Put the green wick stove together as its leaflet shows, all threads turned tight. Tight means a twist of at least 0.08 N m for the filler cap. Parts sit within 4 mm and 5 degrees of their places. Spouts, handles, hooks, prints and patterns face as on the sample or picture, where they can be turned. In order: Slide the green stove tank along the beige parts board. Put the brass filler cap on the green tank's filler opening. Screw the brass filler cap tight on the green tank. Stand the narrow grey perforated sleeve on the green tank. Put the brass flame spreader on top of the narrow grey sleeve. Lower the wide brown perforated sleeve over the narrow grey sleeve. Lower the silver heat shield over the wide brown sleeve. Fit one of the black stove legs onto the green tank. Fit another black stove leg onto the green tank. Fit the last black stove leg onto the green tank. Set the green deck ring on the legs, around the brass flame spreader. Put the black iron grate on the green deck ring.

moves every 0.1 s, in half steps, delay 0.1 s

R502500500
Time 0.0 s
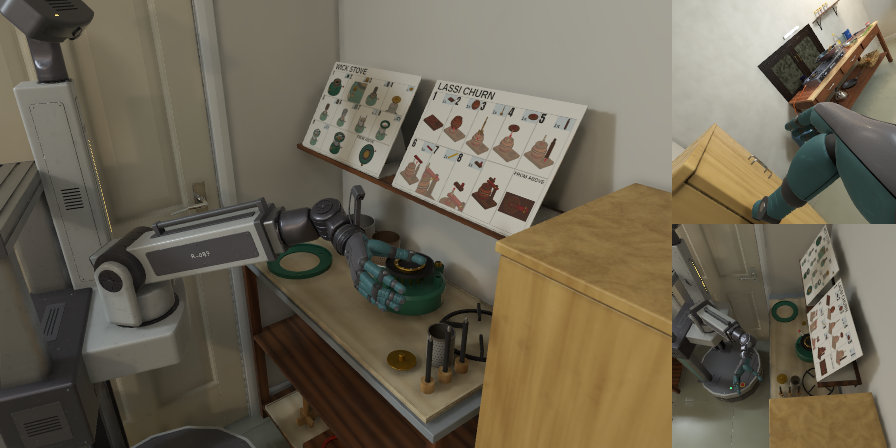C526 R530614431590519461460500408093t515490622i521603619m504605623r487605619l472601598e472614480

B495500500
B482500500
B466501500
B455501500
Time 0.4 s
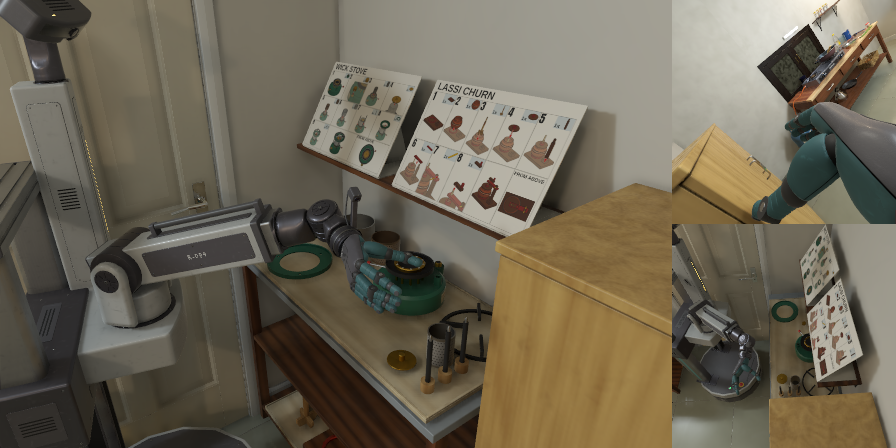C526 R527615430590519461460500408093t515490622i521603619m504605623r487605619l472601598e469614479

B451501500
B455501500
B466501500
B482500500
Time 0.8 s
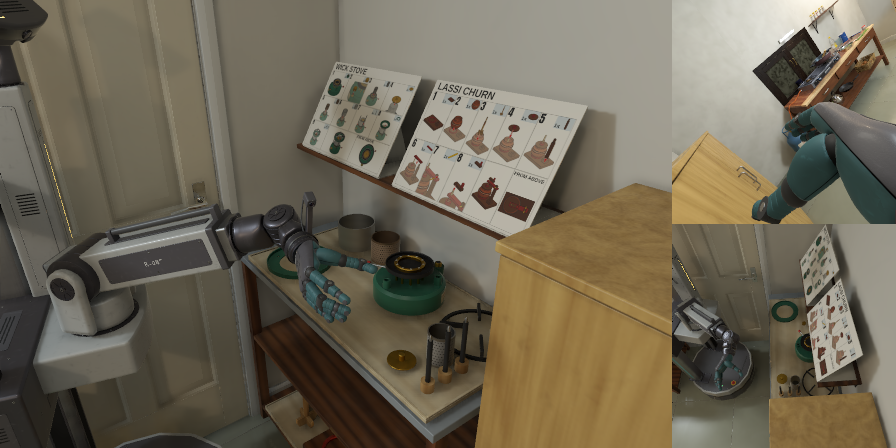C526 R506614423590519461461500408093t515490622i521603619m504605623r487605619l472602598e450614473

R510504504
hold
hold
hold
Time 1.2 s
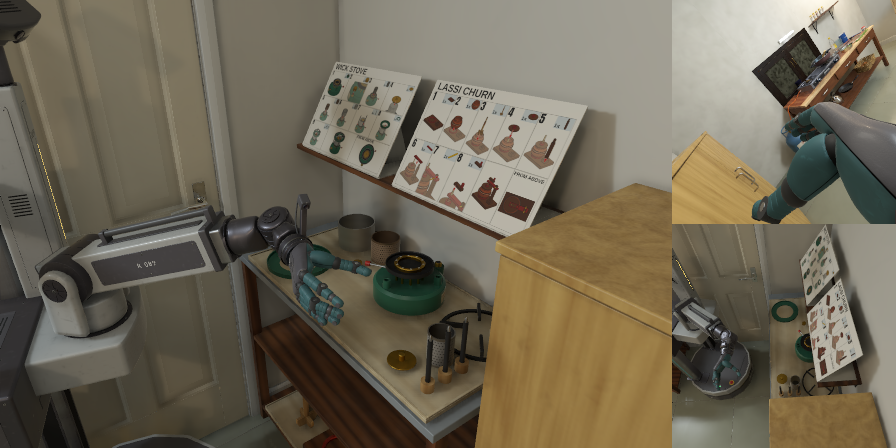C526 R505614422590519461461500408093t515490622i521603619m504605623r487605619l472602598e447614472

hold
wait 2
Rt502500500i500501500
Rt522510502i501509496m500505499r500501499
Rt550541495i502519490m500515495r499508497l499503498
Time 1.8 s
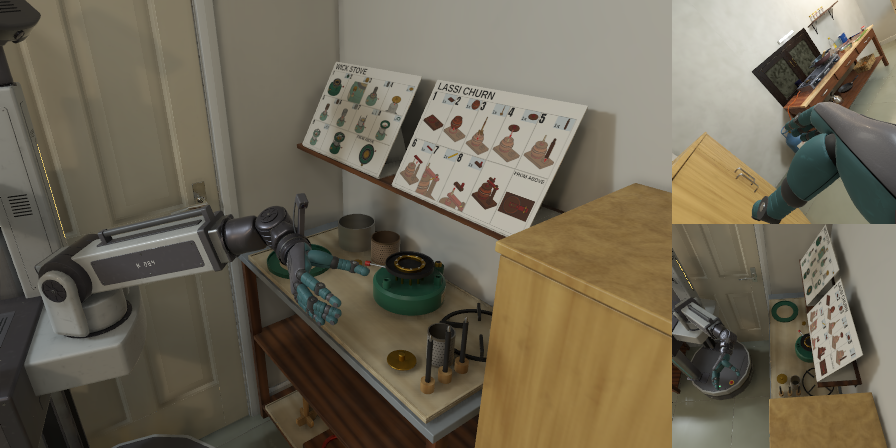C526 R505614422590519461461500408093t515490622i521604619m504605623r487605619l472602598e446614471

Rt557571478i504530479m500531486r498519490l496506496
Rt532588459i505527477m500535479r496527482l492512491
Rt497576457i503517484m501523485r496525480l490515485
Rt479546473m501511491r497516485l493512487
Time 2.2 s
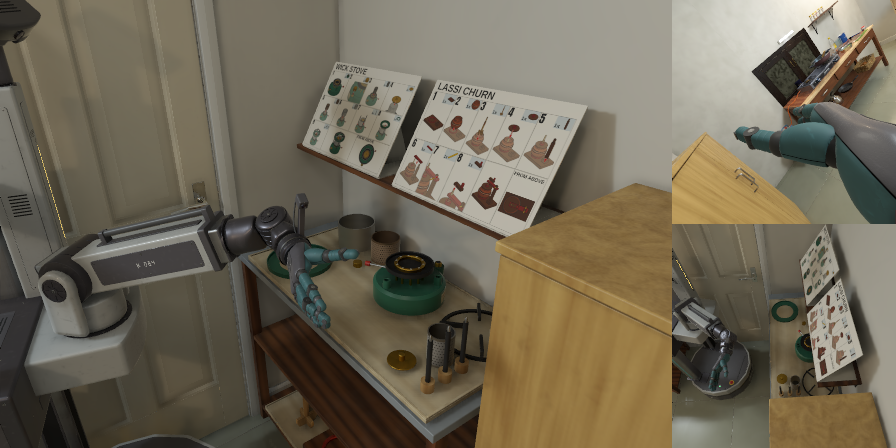C526 R505614422590519461461500408063t580556603i525633600m504635610r485624610l468608594e446614471

Rt483518490i500499501m500507494l497503496
Rt490506498i500492508m500500499r500503496l499500499
Rt499500500i498473516m500483511r501493506l500497503
Rt503497503i497460514m500461517r502472516l502485510
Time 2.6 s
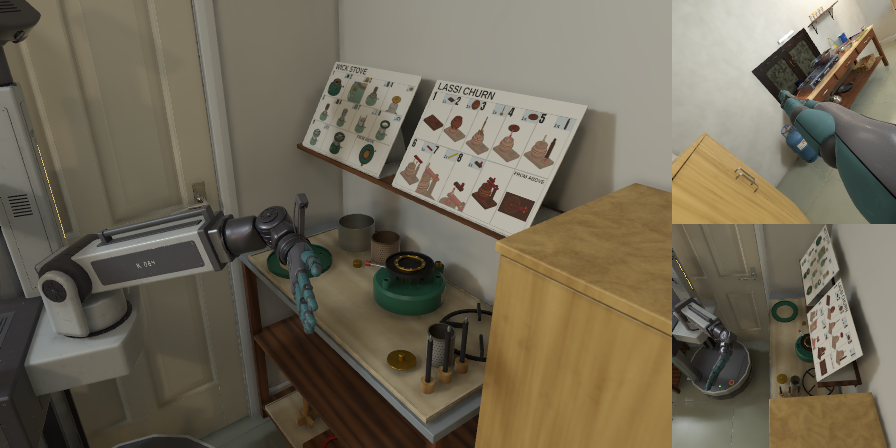C526 R505614422590519461460500408026t560601576i526637597m504647600r483640595l461618584e446614471

Rt505495504i498463508m500458512r503455516l505470513
Rm500465504r503459508l505467509
Rt502498501i500491499m500480500r502474500l503477503
Rt501499500i500494499l501489500
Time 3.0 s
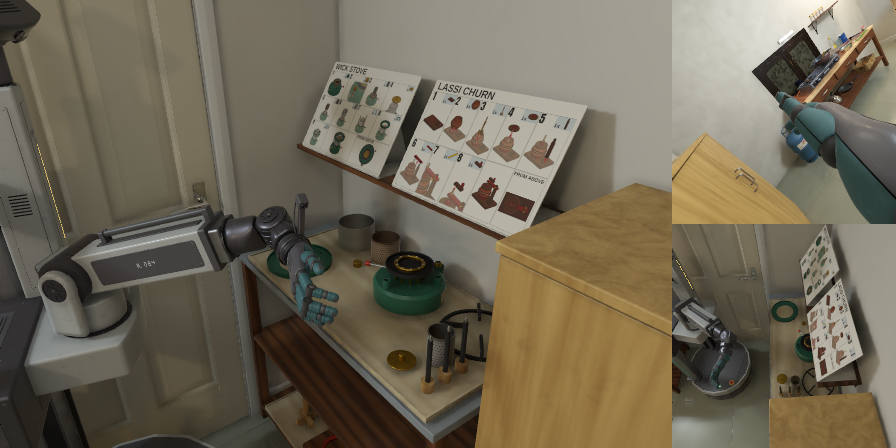C526 R505614422590519461461500408000t563597580i524594611m504602617r486598613l465591597e446614471

Rr500496499l501494499
R506500504498498500500i499490498m500491499r500490499l502489498
R518496514490492502500i499495500m500495499r500495500l501495499
R532494526482486504500t499500500i499495499m500494499r500495499l501496500
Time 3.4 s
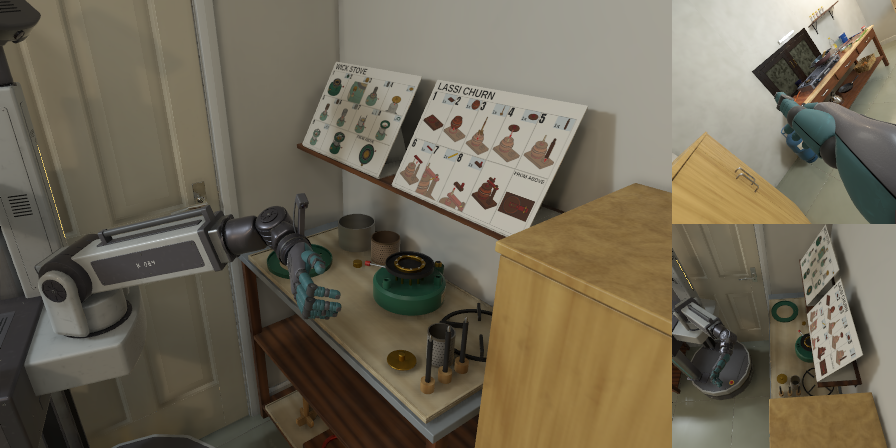C526 R505614422590519462461500408000t564596580i524587610m505591616r486586611l467576596e446614472

R545492543474478506500t497501500i500495499m500494499r501495499l501496499
R555492557466472508500t496502499i500494499m500493499r501494499
R561496571462466507500t499501500i500499500m500499500r500499500l500498500
R565502581460464509500t503499500i500499500m500500499r500499500l500499500
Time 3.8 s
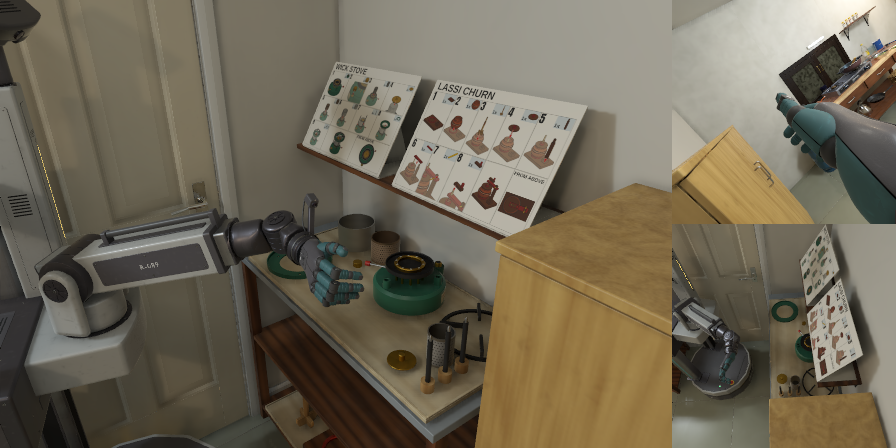C526 R514612431595516472476481405000t562597579i523580609m505582615r487578610l469570595e448618474

R563510589462464511500m500501500
R557514591464464512500
R553520593466464512500
R549524593466464512500
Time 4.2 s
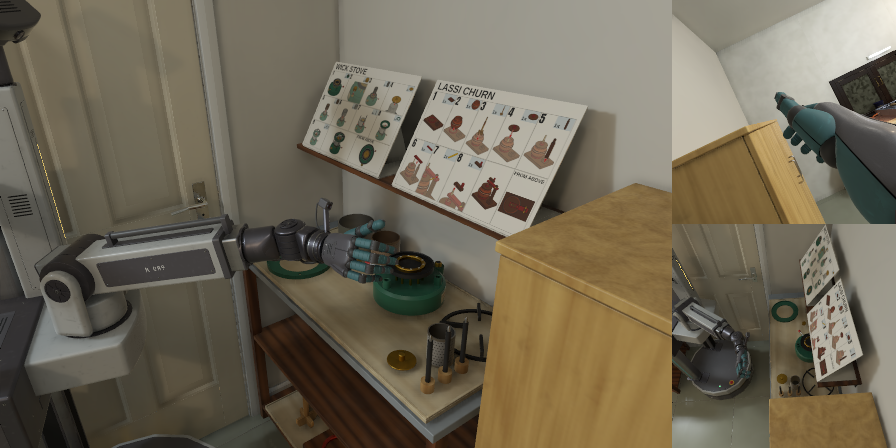C526 R527614450598519493502454411000t564596579i523579609m505583615r487577610l469569595e452623479

R545530593468464514500i500501500
R541534593470466514500
R539540593470466514500
R537544594472466514500
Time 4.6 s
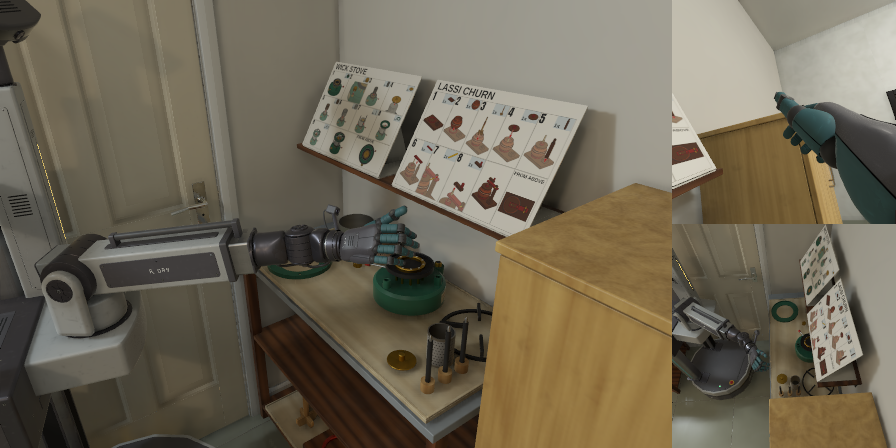C526 R536620471595529511528436429000t564596579i523579609m505583615r487577610l469569595e456628483

R533546592474466514500
R529550590474468516500
R525552590474468516500
R523554590474468516500
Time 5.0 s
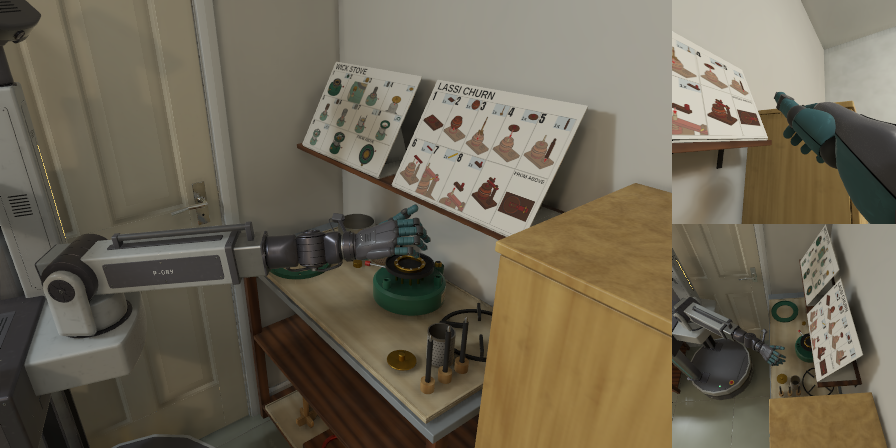C526 R543631491587542526550427453000t564596579i523580609m505583615r487577610l469569595e461632488

R521558590474468516500
R519560588474468518500
R519560586476470518500
R517562588476470518500
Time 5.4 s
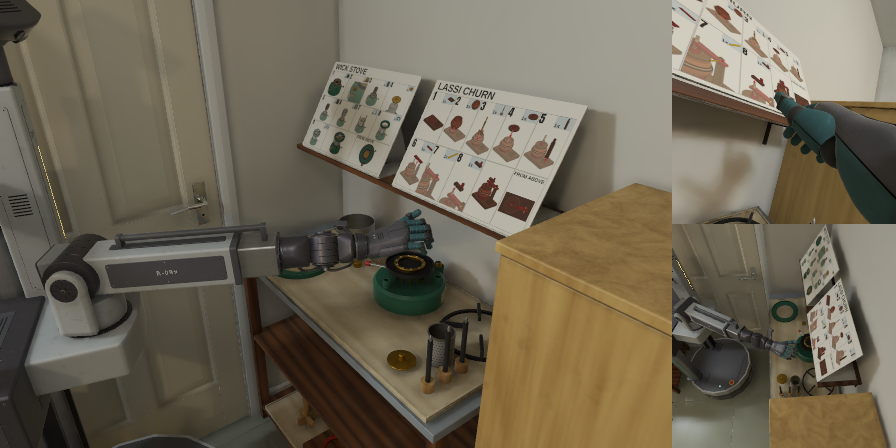C526 R546643511574558535566427481000t564596579i523580609m505583615r487577610l469569595e467636494

R517562588476470516500
R519562588476472516500
R521560588476472518500
R521558592476472518500
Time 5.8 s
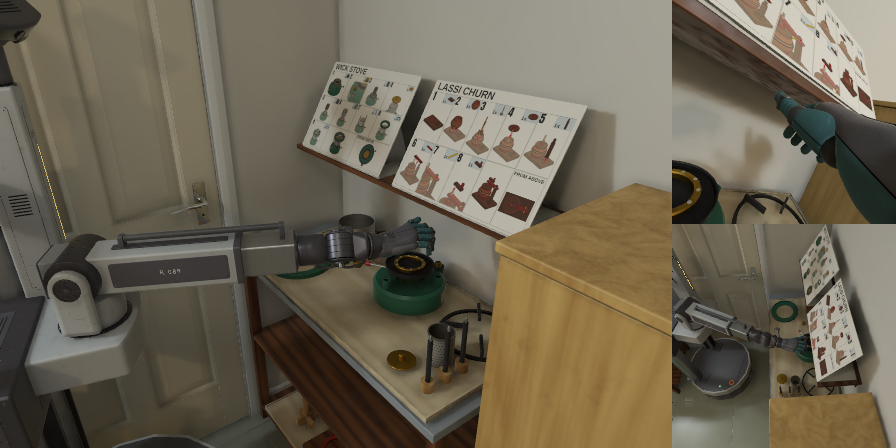C526 R549658530558572537575435508000t564596579i523580609m505583615r487577610l469569595e476639503

R523556592476474516500
R525554592476474514500
R527550594476476512500
R525544590478478512500
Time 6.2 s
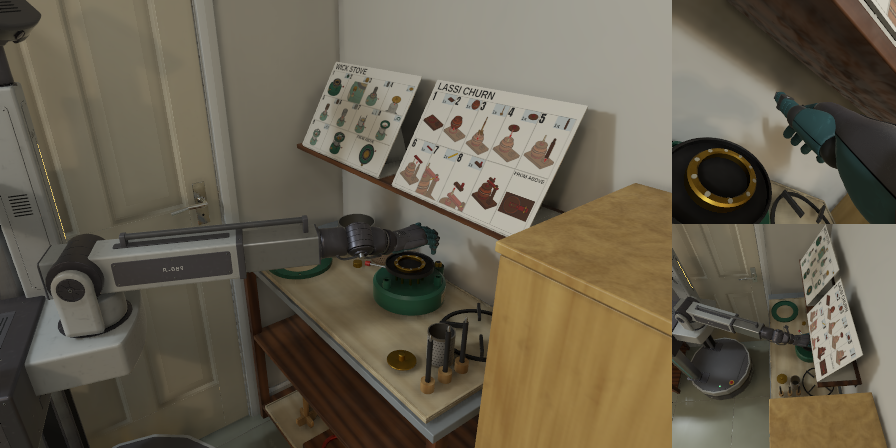C526 R553671550542585532578448535000t564596579i523580609m505583615r487577610l469569595e488641516

R523534580482480510500
R519526564486484508500
R513518546490490504500
R510510530494494502500
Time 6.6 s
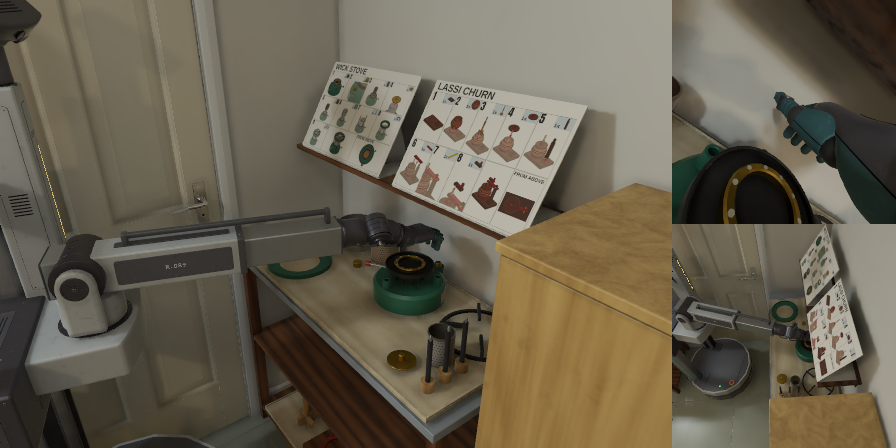C526 R558679567532592524575460553000t564596579i523580609m505583615r487577610l469569595e499642530

R506504514
hold
R500500498500500500500
hold
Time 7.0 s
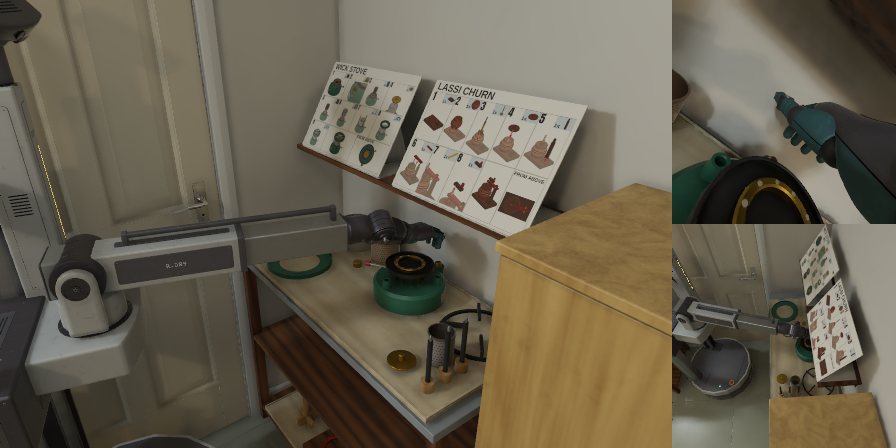C526 R559681571530593522574462556000t564596579i523580609m505583615r487577610l469569595e502643534

R500504498
R496518494
R492534488500500502500
R492544486
R490542486
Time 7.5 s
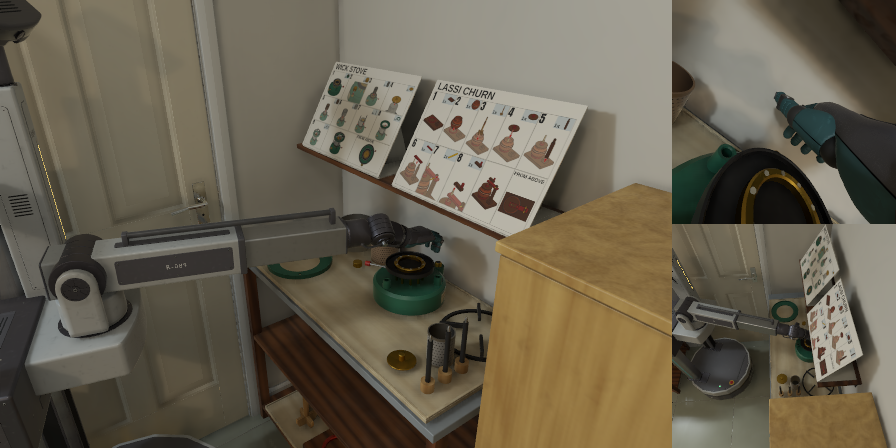C526 R558684570530593522574463556000t564596579i523580609m505583615r487577610l469569595e501646533

R488526486
R484514486
R482506484
R478502482l500495499
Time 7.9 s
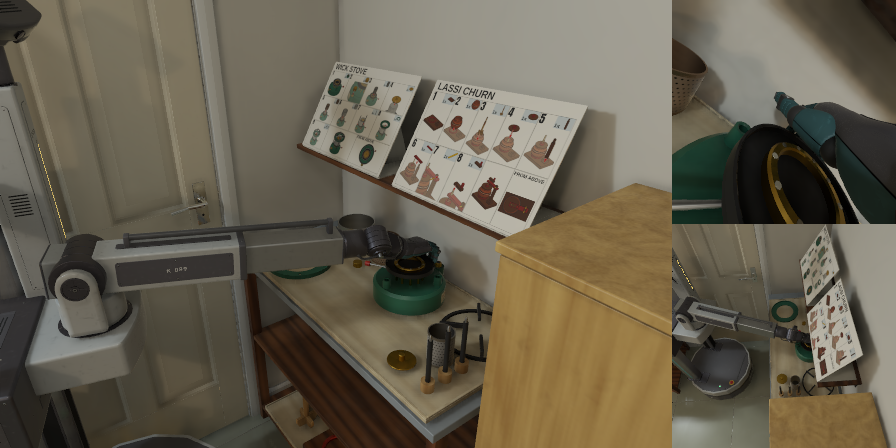C526 R555691567529593522574463556000t564596579i523580609m505583615r487577610l468573596e498651530

R470500476i500498500r500498499
R462498469i500496499m500496499r500496499l500495500
R454498465t499500500i500495499l501496500
R450498465t498501500m500495499l501496500
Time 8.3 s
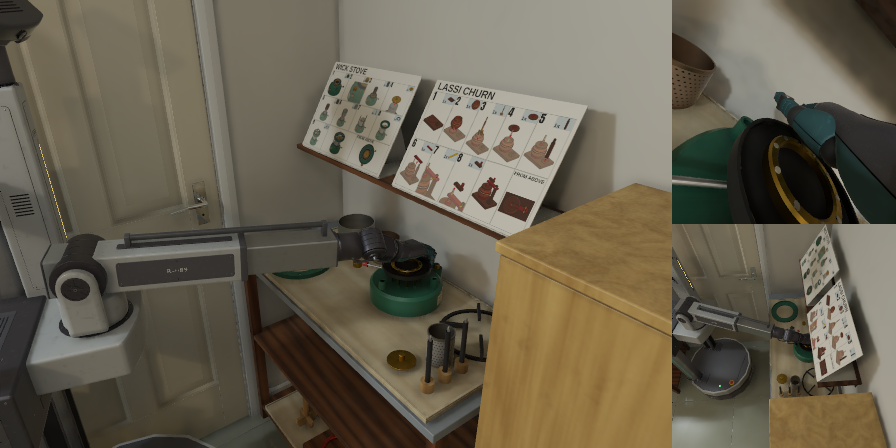C526 R551691564529593522574464557000t564596579i523584609m505583615r487581610l467576596e494651527

R452498467t496502500i500495499m500495499r500495499l501496499
R454496465t495502499
R454496465
R454496465t497501499
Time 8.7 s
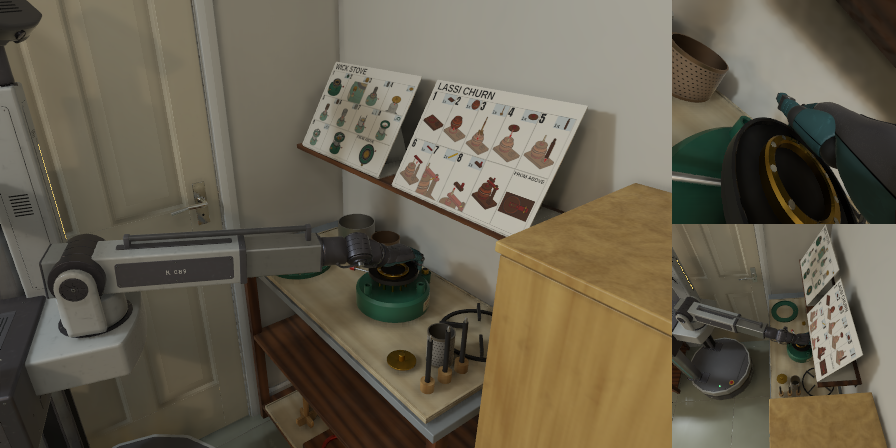C526 R541691557529593522574464557000t561598579i523583609m505580615r486579610l468574596e485651521

R454496465t497501499
R454496465500500500500
R454494465
R454494465t501500501l500498500
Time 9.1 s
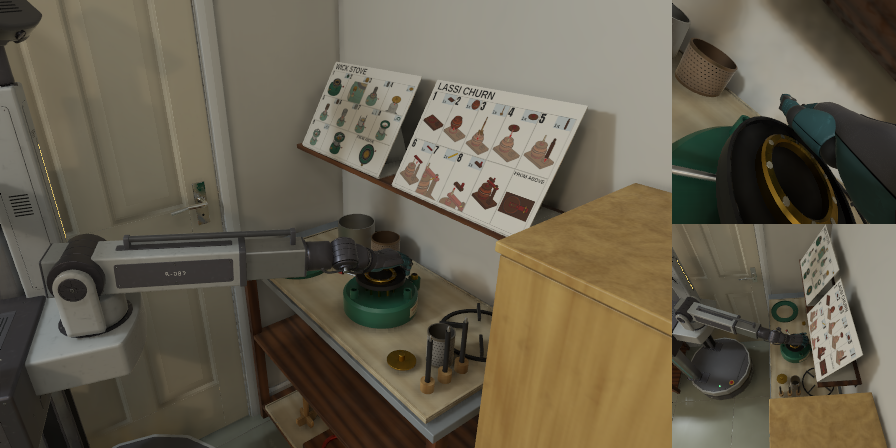C526 R533690551529593522574464557000t557599578i523583609m505580615r486578610l468573595e476650515

R454494465
R456494467t502499501
R462494472
R472494478t502499500
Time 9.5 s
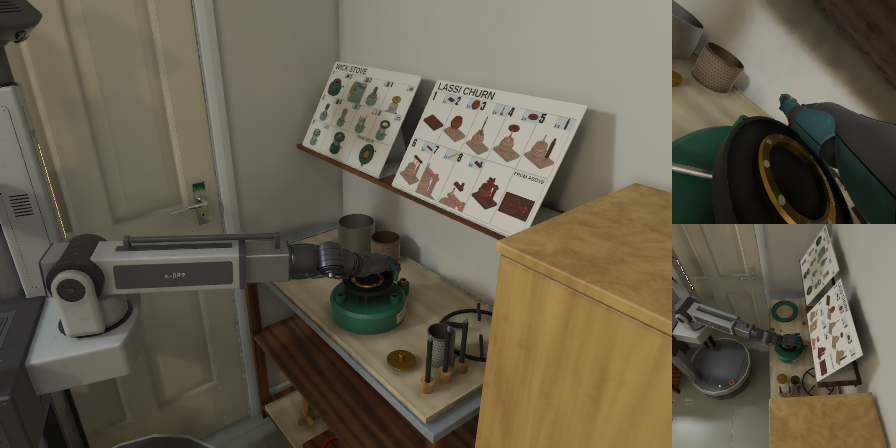C526 R524690544528593522574464557000t558599579i523583609m505580615r487577610l468571595e467650509

R484494486i500496499
hold
Rt501499500
Rt502499500
